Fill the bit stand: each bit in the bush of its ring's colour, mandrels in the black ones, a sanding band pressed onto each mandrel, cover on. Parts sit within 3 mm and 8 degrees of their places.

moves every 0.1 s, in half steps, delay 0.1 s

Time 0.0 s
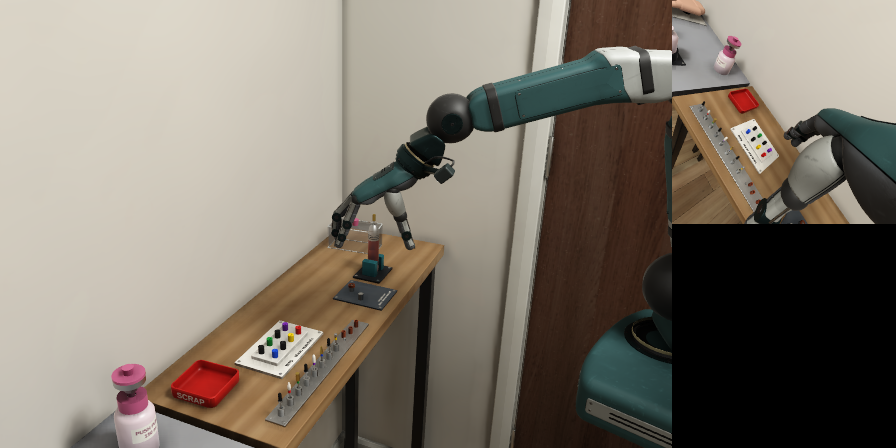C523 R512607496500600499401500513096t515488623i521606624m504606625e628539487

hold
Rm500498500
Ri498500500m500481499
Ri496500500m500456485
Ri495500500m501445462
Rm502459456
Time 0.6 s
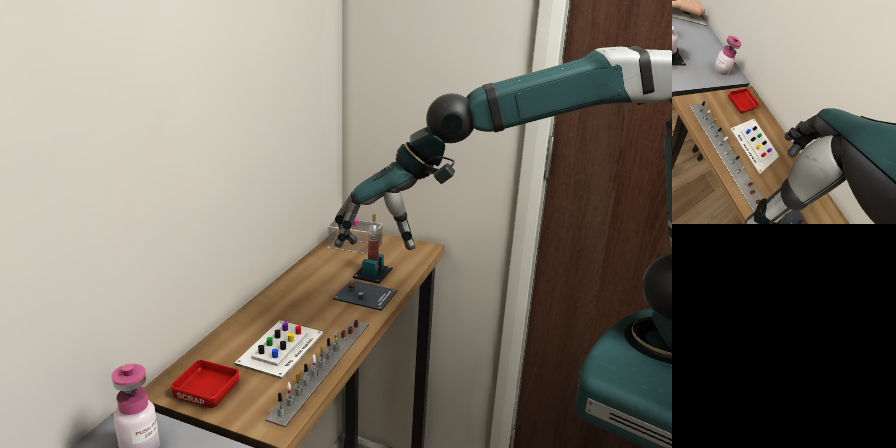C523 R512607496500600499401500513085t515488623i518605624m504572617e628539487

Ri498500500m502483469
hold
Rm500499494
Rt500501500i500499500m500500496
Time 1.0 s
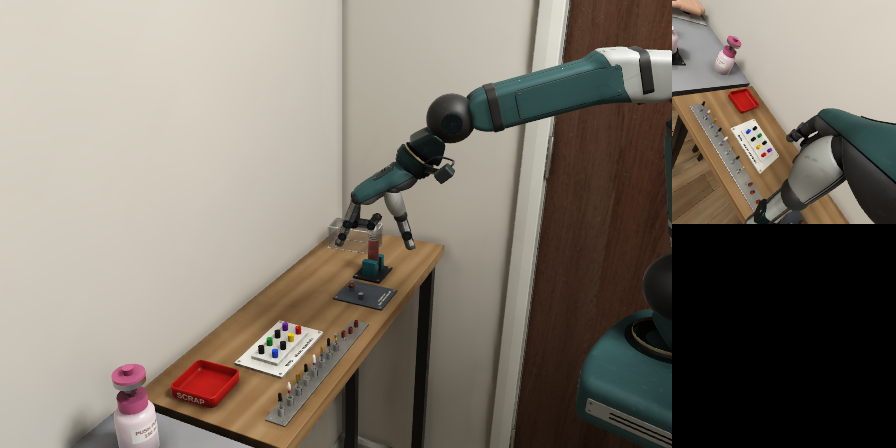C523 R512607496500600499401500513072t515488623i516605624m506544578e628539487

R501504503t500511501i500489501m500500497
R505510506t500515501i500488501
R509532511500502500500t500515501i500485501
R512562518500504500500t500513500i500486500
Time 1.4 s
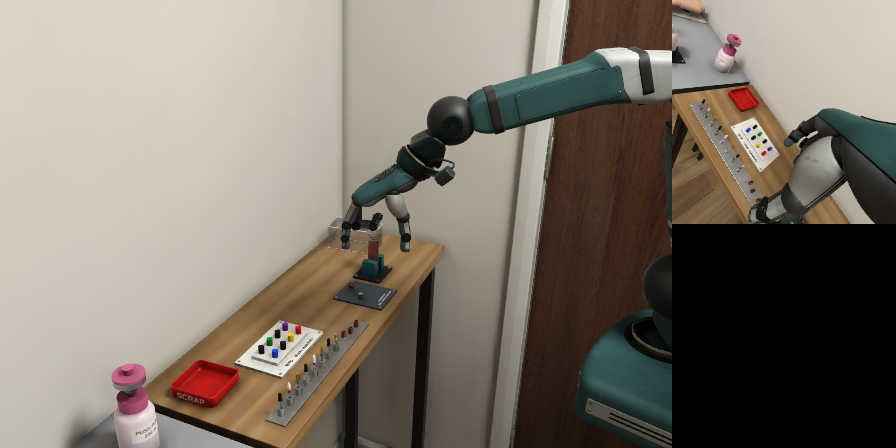C523 R513609497500600500401500513054t515500624i516594625m506544575e628539487

R513590521500504500500t500513500i500487500
R512604518t500513500i500488500
R510592514500502500500t500511500i500488500
R508570510500502500500t500509500i500488500
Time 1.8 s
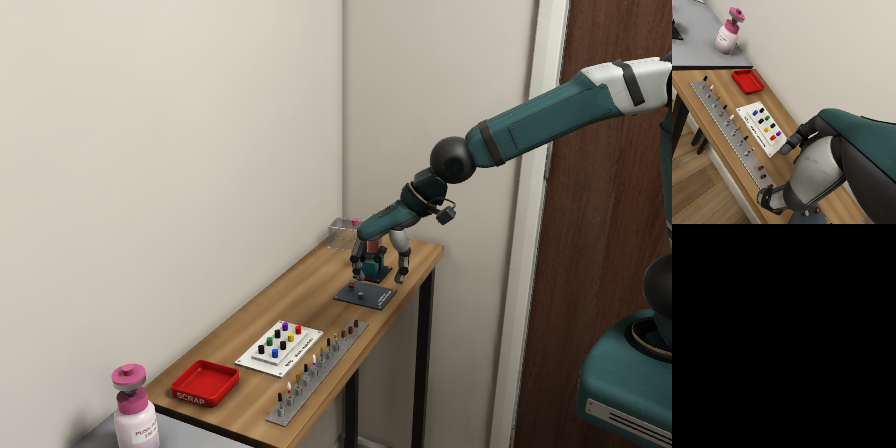C523 R515628501500600500401500515030t515515625i516577625m506544575e625539488

R505542506t500509500i500488500
R503518502t500509500i499495500
Rt500505500i499498500
Rt501508498i501490498m500500499
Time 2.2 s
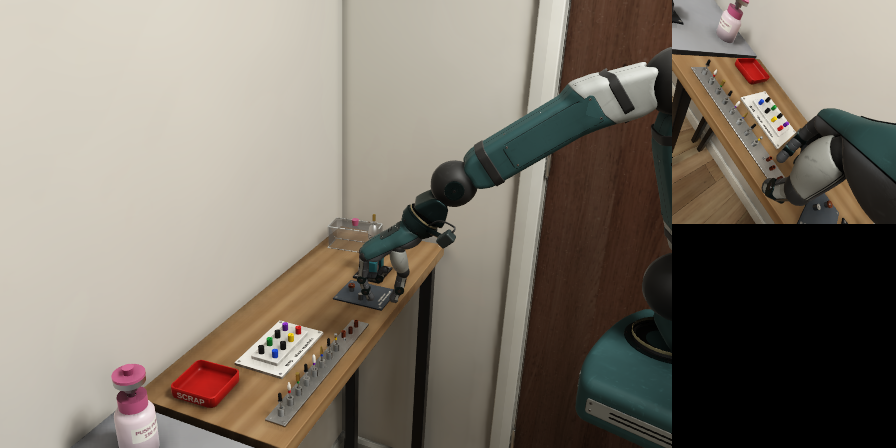C523 R516635502500600500401500516013t515526625i515566626m506544575e621540488

Rt500503500i500498500m500500499
Rt500508498i501492498m500500499
R491500499t499498501i499502501m500500501
R478500497500498500500t499499501i499503501m500500501
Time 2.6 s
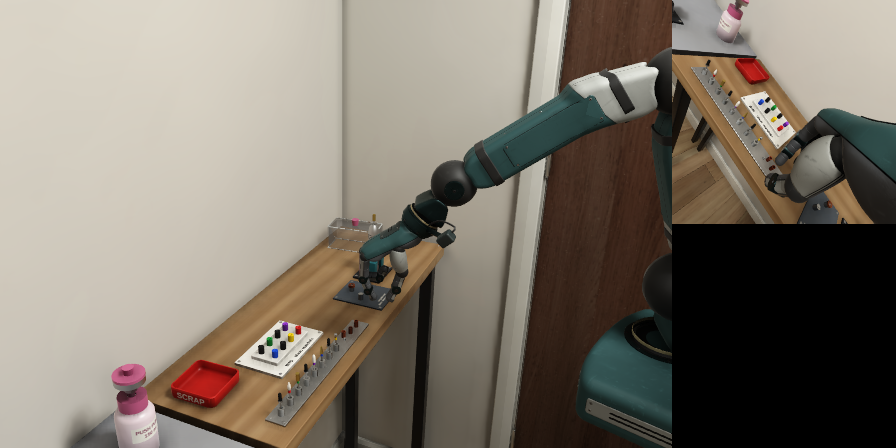C523 R516635502500600500401500516004t516533623i516559624m506544574e621540488

R456500494500496500500
R439502490500496500500i500502500
R430514489500496500500
R436536488500496500500
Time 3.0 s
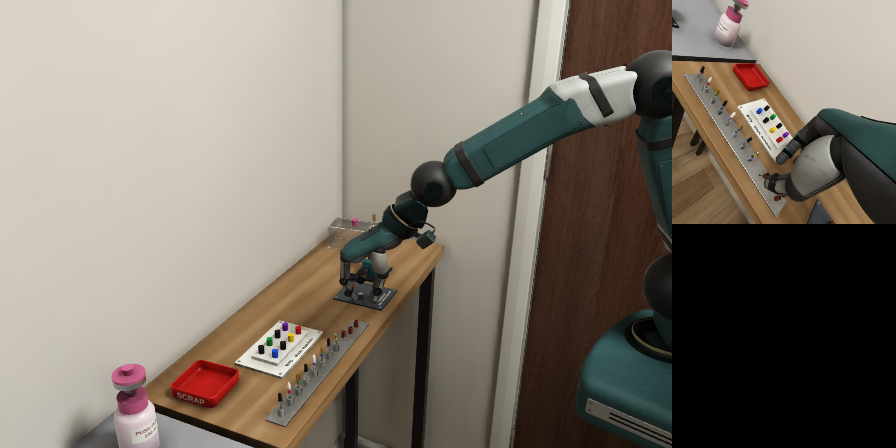C523 R506635500500600500401500514008t515530625i515563625m506544575e614542489

R451550491
R466554494501498503500
R481550496
R492544497
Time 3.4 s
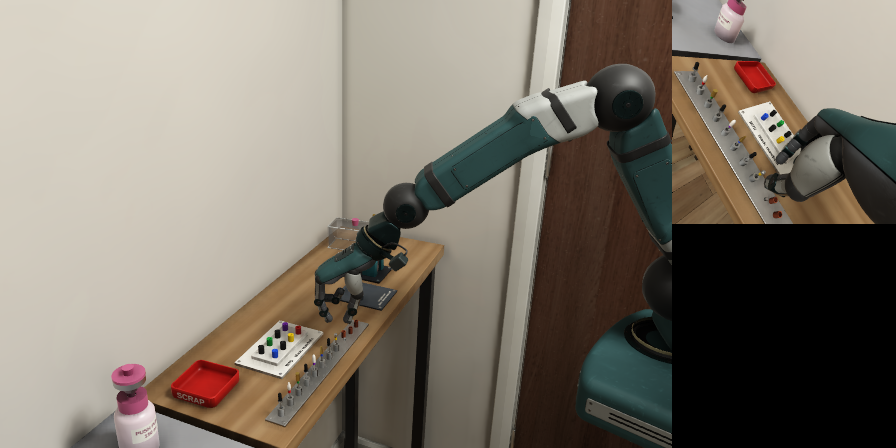C523 R496646498500600500401500512008t515530625i515563625m506544575e601547490

R498536499500500500500
R503530499
R502520501
hold
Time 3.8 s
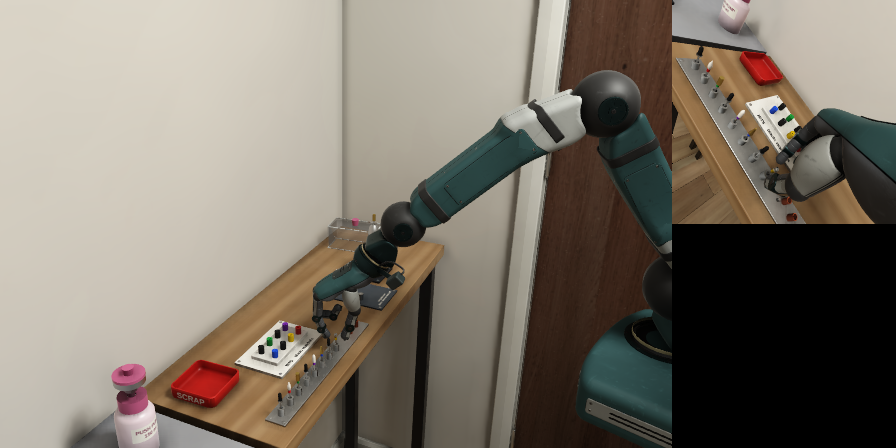C523 R496653498500600500401500511008t515530625i515563625m506544575e597549490

R500500500
hold
Rt500502500i500499500
Rt500505499i500497499m500500499
R503500499i500497499m500500497
Rt500506500i500496501m500499500
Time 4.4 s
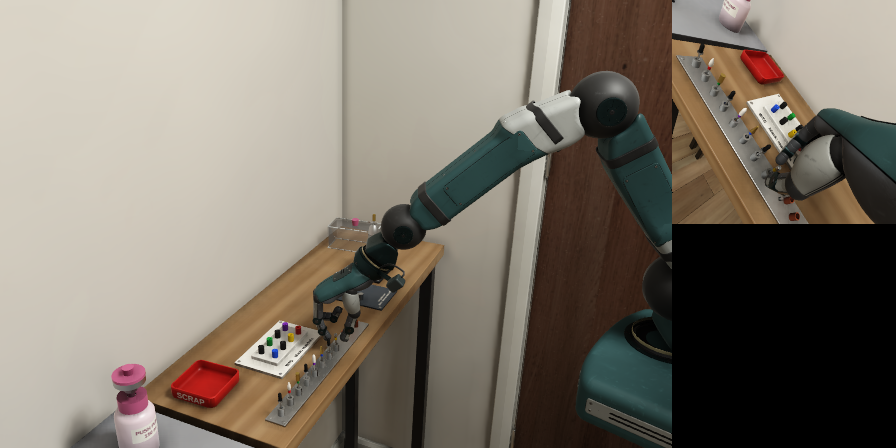C523 R496653498500600500401500512004t515533624i516561625m506544574e596549490

Rt500504500i500498501m500500501
Ri500496500
Rt501504499i501495499m500500499
Rm500500497
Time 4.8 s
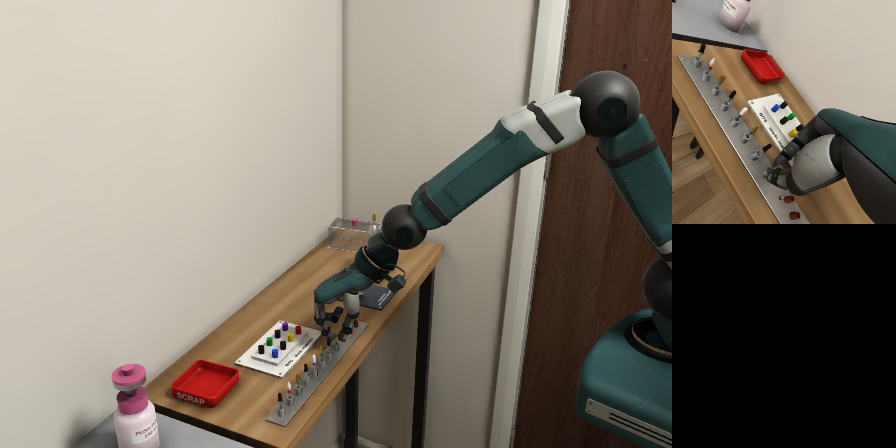C523 R496654498500600500401500512000t515538624i516557625m506544574e596549490

Rt500501499m500500499
Rt500502499i500498499m500500499
Rm500500498
hold
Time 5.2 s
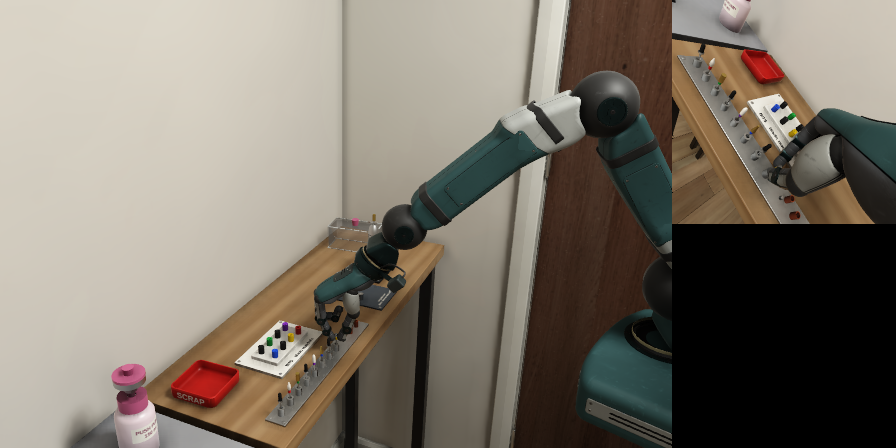C523 R496654498500600500401500512000t515538624i516555625m506544572e596549490

Rm500500498
R500492500m500500498
R500480500
R500464500
R500450500
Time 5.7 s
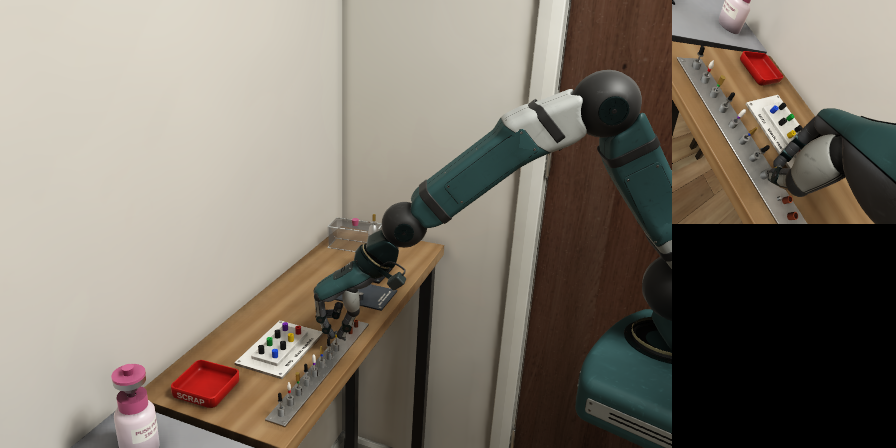C523 R496652498500600500401500512000t515539624i516555625m507544569e597549490

R489444502
R469450506
R440468510
R413486514
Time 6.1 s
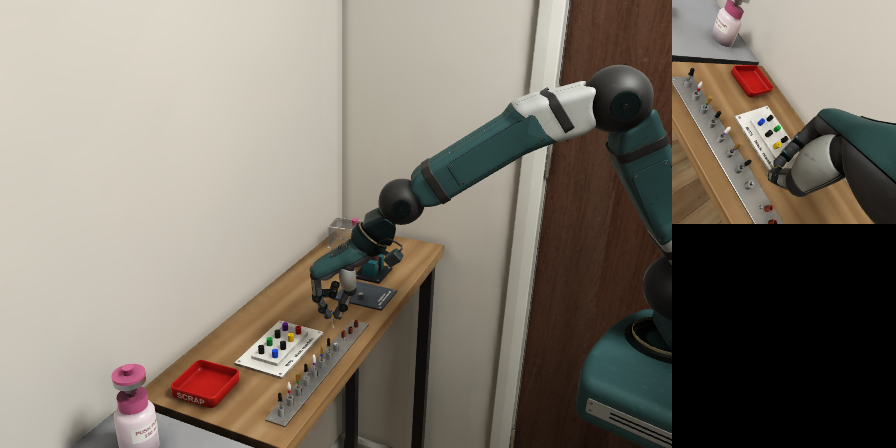C523 R493641499500600500401500512000t515539624i516555625m507544569e600547490

R416498513
R440502510
R472512505
R491530503
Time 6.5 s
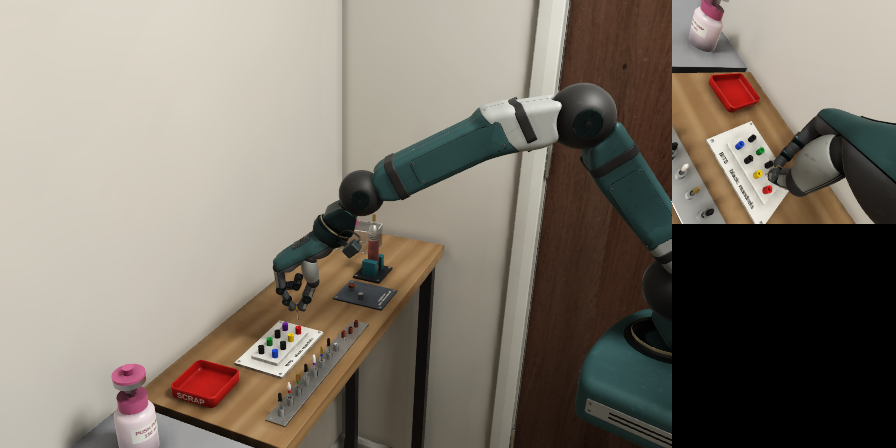C523 R478640501501600500401501512000t515539624i516555625m507544569e588554491

R497538501
R500532500
R503520499
hold
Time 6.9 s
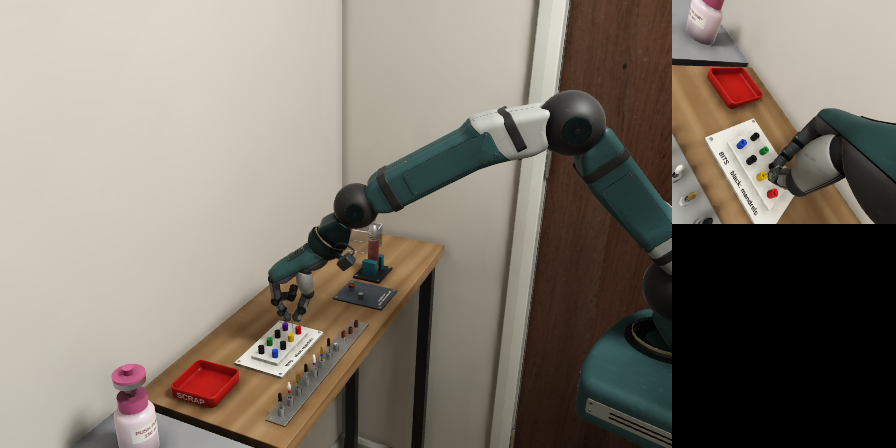C523 R476646501500600500401500512000t515539624i516555625m507544569e585557492

R500500500
hold
hold
R498500503
R490502508500502500500
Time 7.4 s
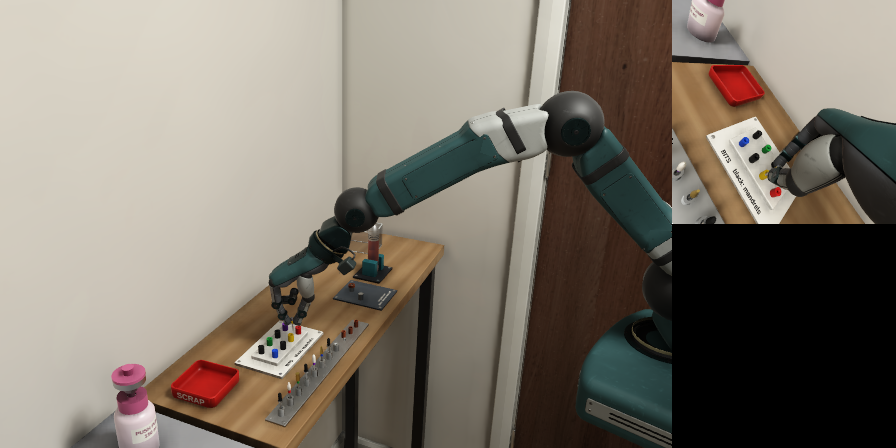C523 R477647501500600500401500512000t515539624i516555625m507544569e585557492

R490504508
R495508504
R499510502
R502512501
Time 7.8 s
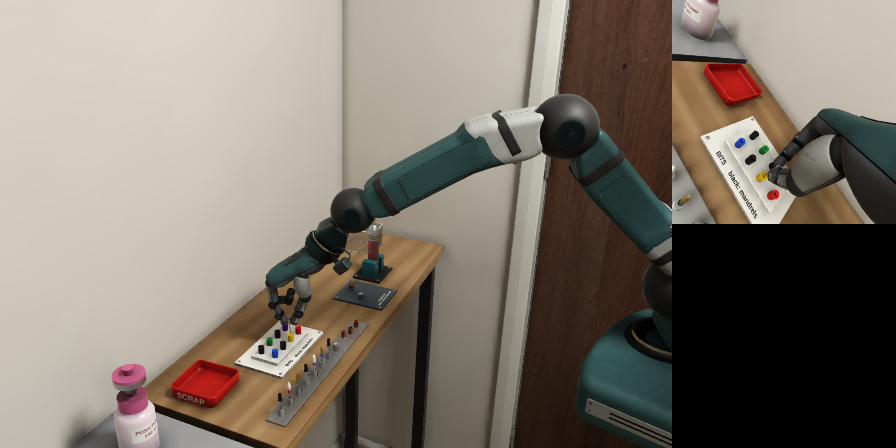C523 R475648502500600500401500512000t515539624i516555625m507544569e584558492

R502512501
R503510499
R503508499t500501500i500499500
R500506500t500499500i500501500
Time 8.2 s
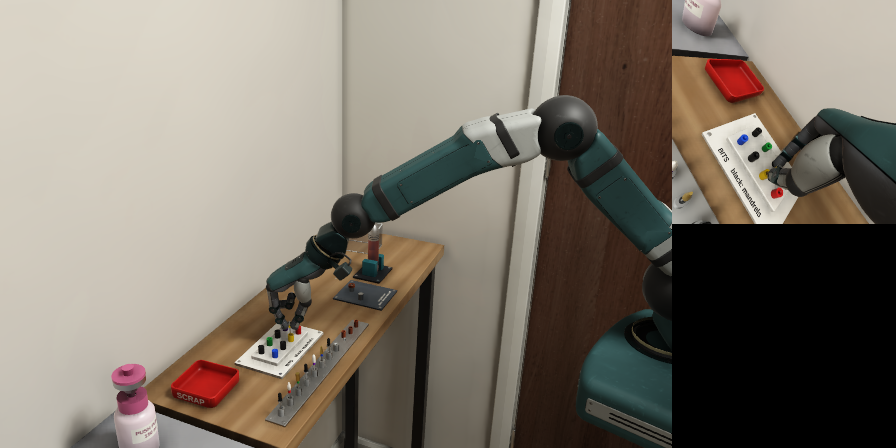C523 R475650502500600500401500512000t515539624i516555625m507544569e583559493

R500504500t500497500i500502500
Rt500496500i500504500
hold
Rt500497500i499503500m500500502
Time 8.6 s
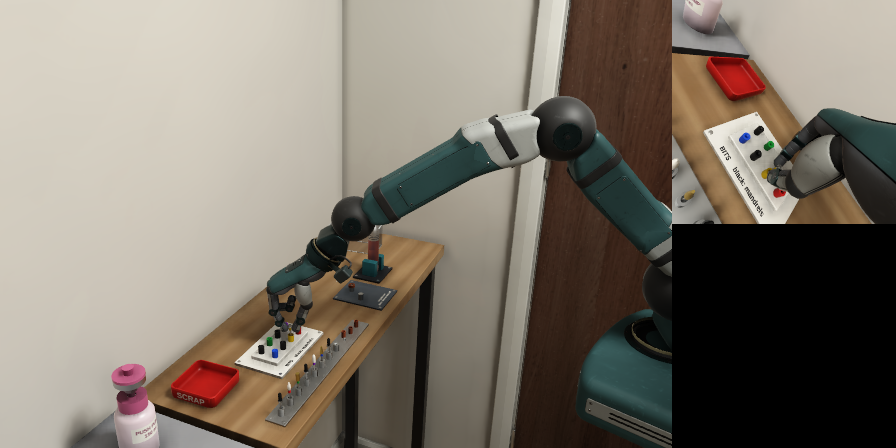C523 R475651502500600500401500512000t515536624i516557625m507544569e583559493

Ri499502500m500499503
R500492500t500498500i499502500m500499503
R500480500t500498501m500500502
R500468500m500500502
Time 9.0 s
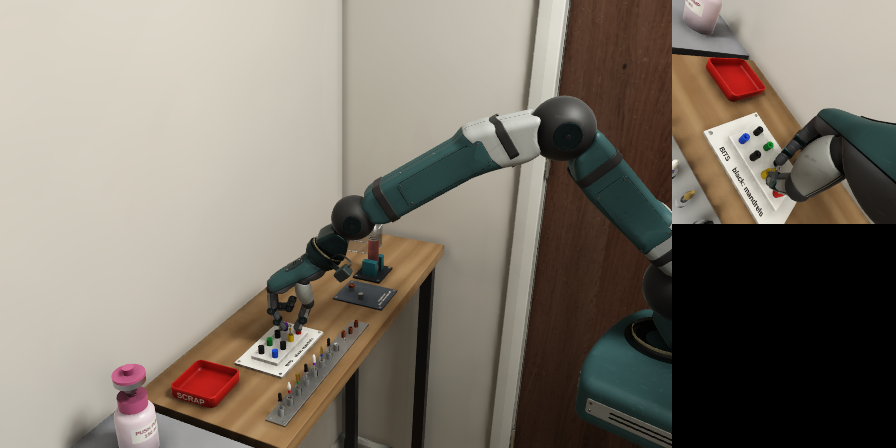C523 R475650502500600500401500512004t515533624i516561625m507543572e583559492

R500460500t500498500i500502500m500501502
R507468493500498500500
R517484482
R531496465500494500500
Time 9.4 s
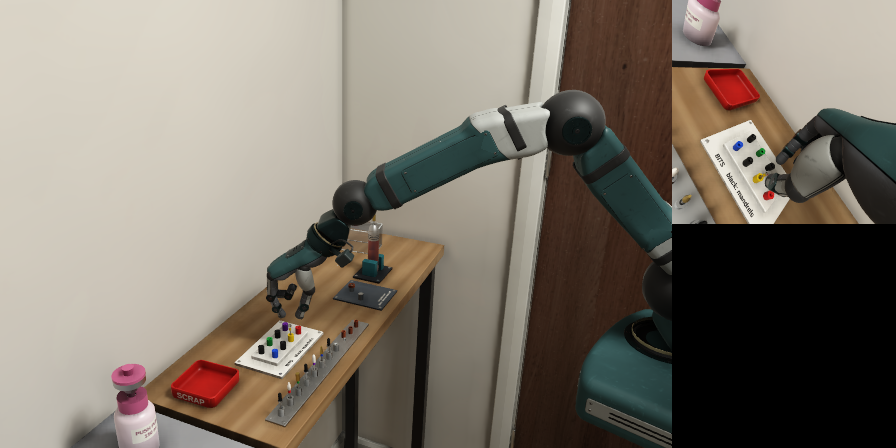C523 R476644501500600500401500512007t515531624i516563625m507544574e585557492

R545500448500492500500
R549500442500490500500
R546500447500490500500
R535500456500492500500
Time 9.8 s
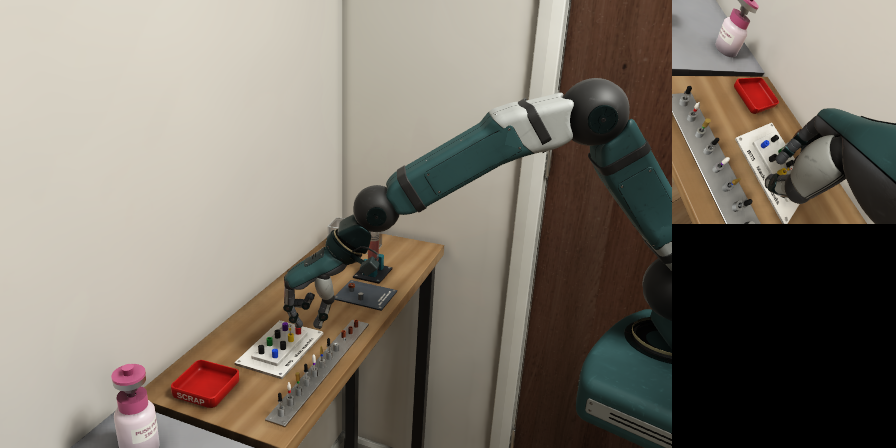C523 R485643491499600500400499506008t515531624i516563625m507544574e592552489

R524500468
R512516482498498499500
R506540492
R501548498
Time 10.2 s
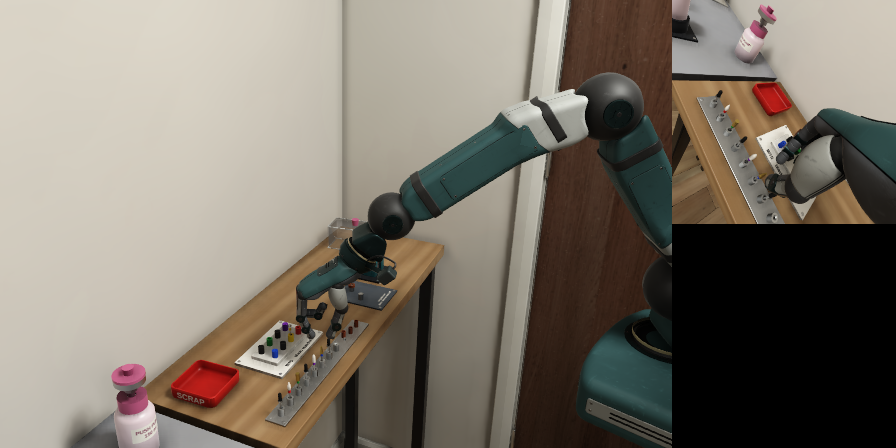C523 R490646486500600500400500503008t515531624i516563625m507544574e596549487

R500540500
R500524500
hold
hold
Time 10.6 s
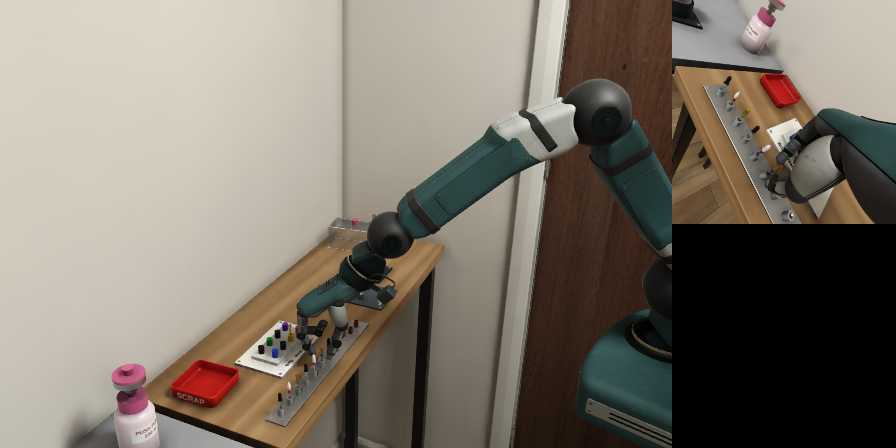C523 R490653486500600500400500503008t515531624i516563625m507544574e592551487

hold
Rt501502500i500499500m500500499
R502500501m500500498
Rt500504500i500497500m499500500
Ri500497500
Rt500503500i500497500m500500501
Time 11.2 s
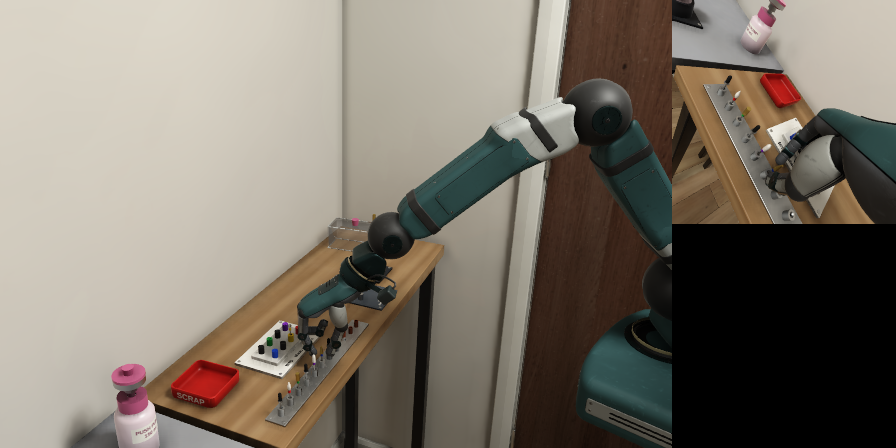C523 R490653486500600500400500503004t515533624i516561625m506544573e592551487

Rt500503500i500496500
Rt500503500
Rt500501500m500500499
Rt500501500m500500501
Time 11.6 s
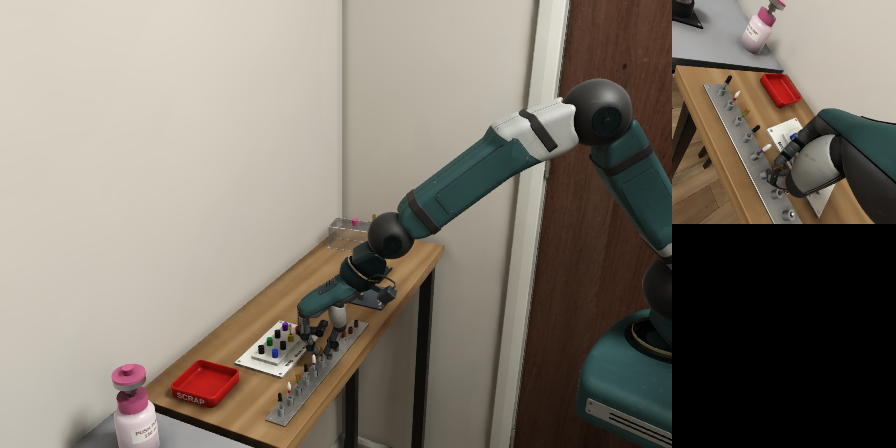C523 R490653486500600500400500503000t515537624i516557625m506544574e592551487

Rt500502499i500498499m500500499
Rm500500498
Rm500500497
Rt500501500m500500497
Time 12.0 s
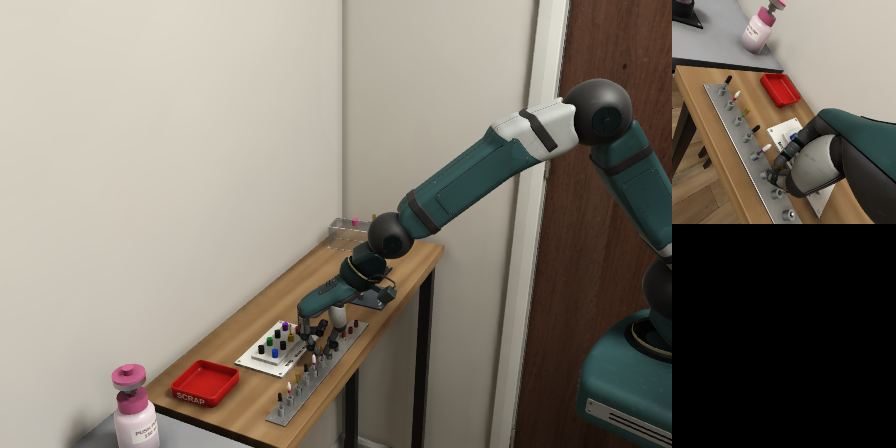C523 R490653486500600500400500503000t515537624i516556625m506544573e592551487

hold
hold
hold
Ri500499500
R500496500
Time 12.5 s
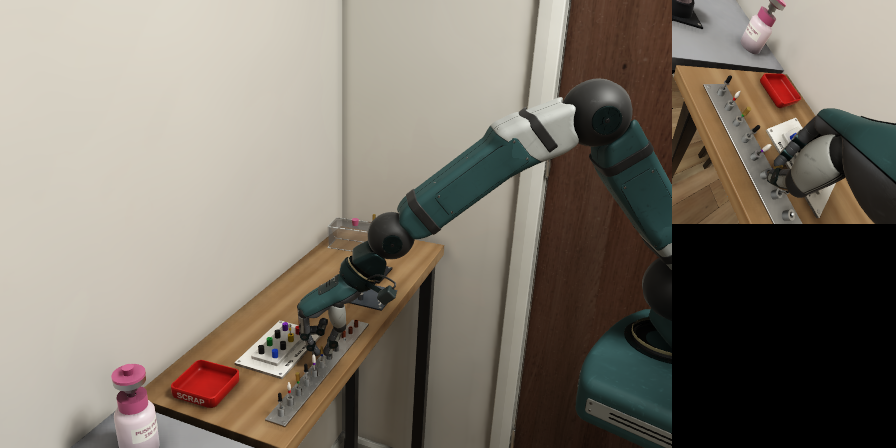C523 R490653486500600500400500503000t515537624i516556625m506544570e592551487

R500486500
R500472500
R500456500
R497446501m500500499
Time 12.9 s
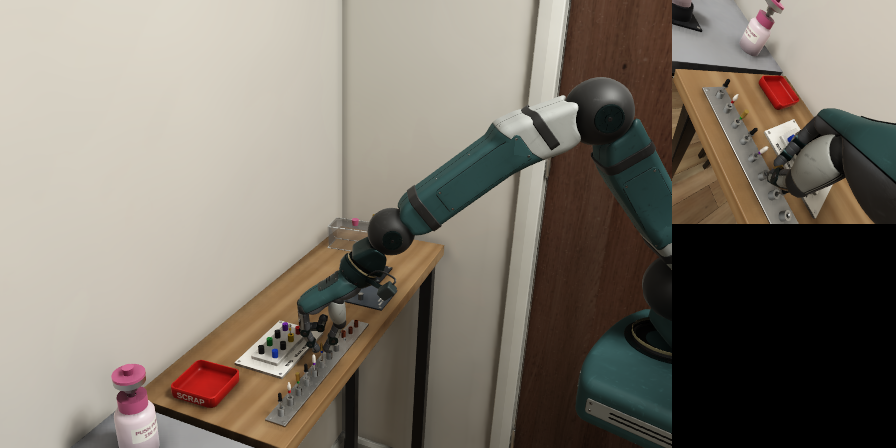C523 R490650486500600500400500503000t515537624i516556625m506544570e594551487

R482446502
R459454506
R429476512
R409492516500502500500
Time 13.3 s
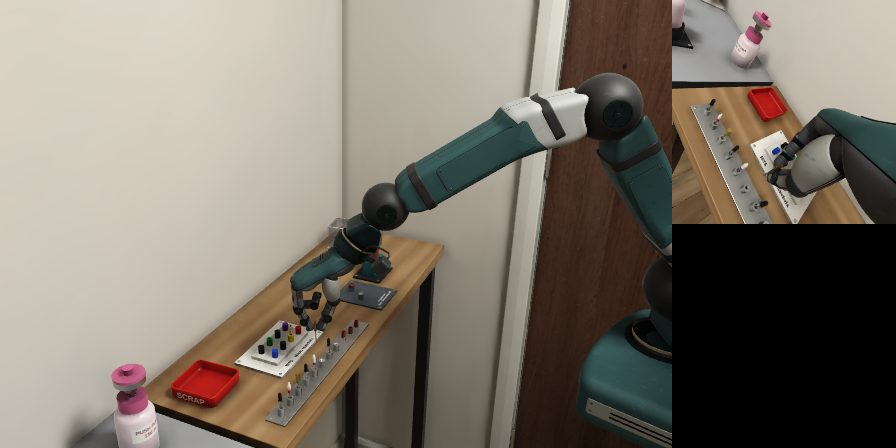C523 R486640486500600500400500503000t515537624i516556625m506544569e595550487

R424502512
R454504507
R481518504
R493536503
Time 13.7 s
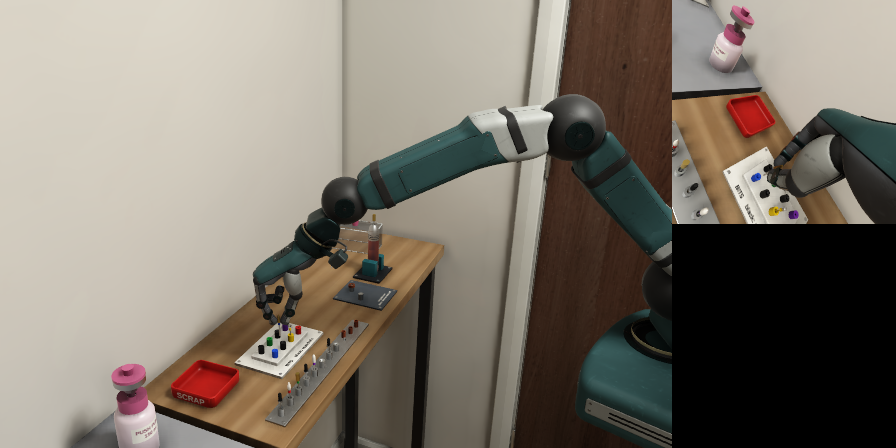C523 R471639488500600500400500504000t515537624i516556625m506544569e584558488

R500538500
R503526499
R500514500
R500506500
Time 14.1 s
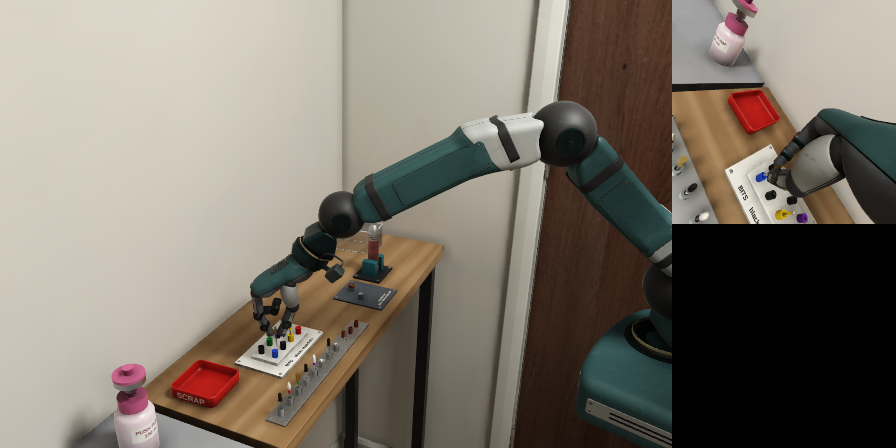C523 R470645489500600500400500504000t515537624i516556625m506544569e581560488

hold
hold
R497498505
R493500507500502500500
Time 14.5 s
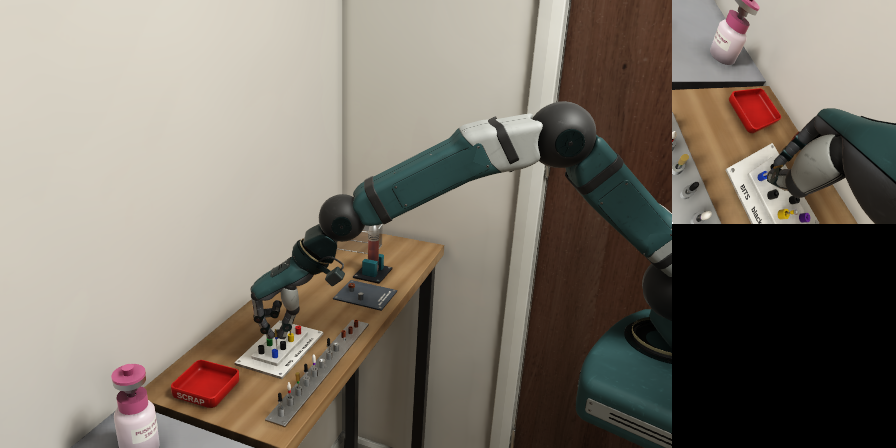C523 R470646489500600500400500504000t515537624i516556625m506544569e581560488

R496504507
R498508503
R500510500
R500512500
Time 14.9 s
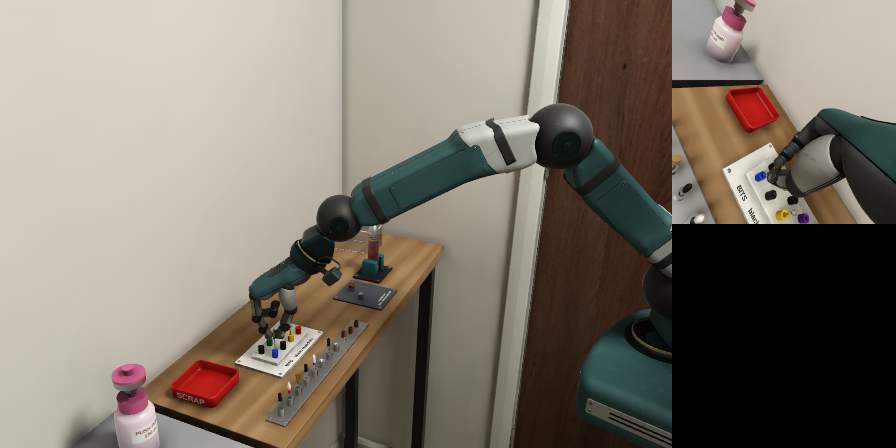C523 R469647490500600500400500505000t515537624i516556625m506544569e580561488

R503512499
R503510499
R503508499t500501500
R501506498t500499500i500501500
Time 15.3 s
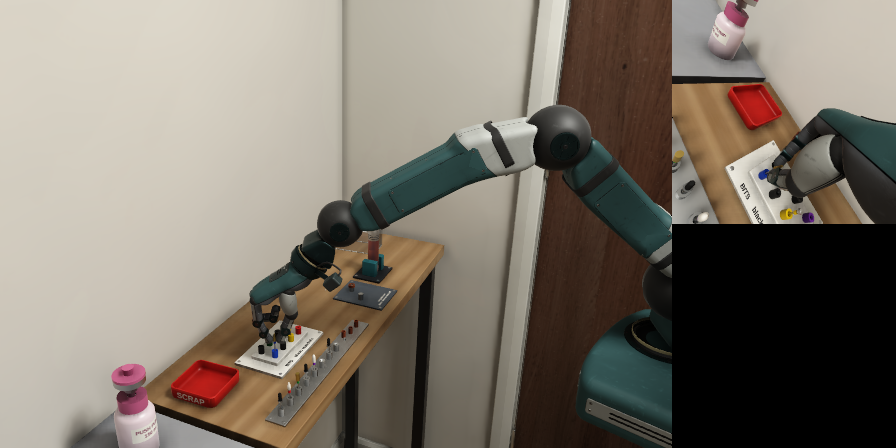C523 R470649490500600500400500505000t515537624i516556625m506544569e580561488

Rt500497500i500504500
R500500500t500497500
Rt500497500m500500501
Rt500498500i499502500m500500502
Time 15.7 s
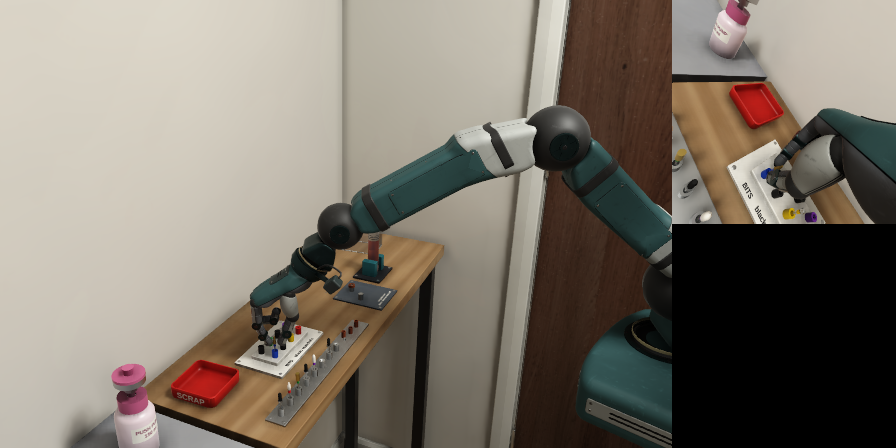C523 R470650489500600500400500505001t515535624i516559625m506544569e579562488

R500496500t500498500i499502500m500499503
R500474500m500499503
R503454499m500500502
R518462491500498500500m500500502
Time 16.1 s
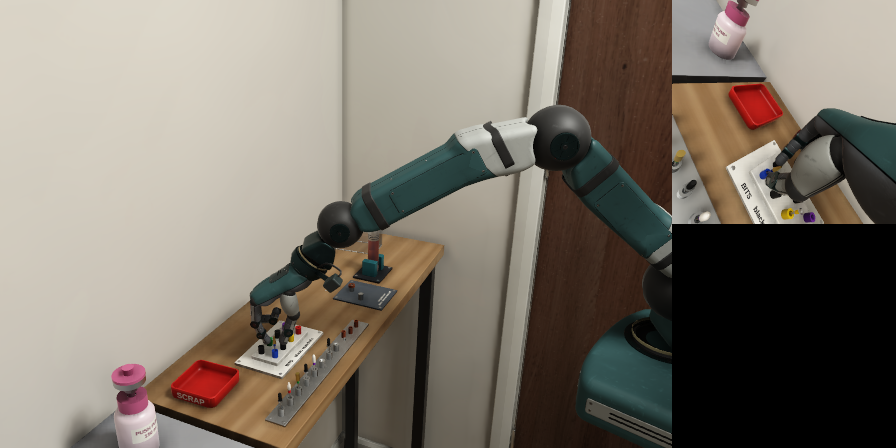C523 R470648489500600500400500505004t515532624i516561625m507543572e580561488

R536484479500496500500t500498500i500502500
R562500462501494498500
R578500454500492500500
R566498460500494500500
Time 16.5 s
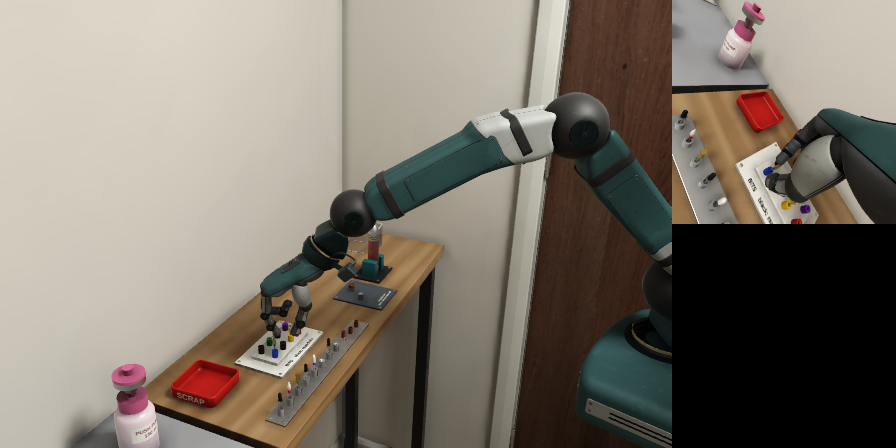C523 R477644485500600500400500502007t515531624i516562625m507543574e587555487

R541502475500496500500
R518526488499498497500
R506544495
R501544498
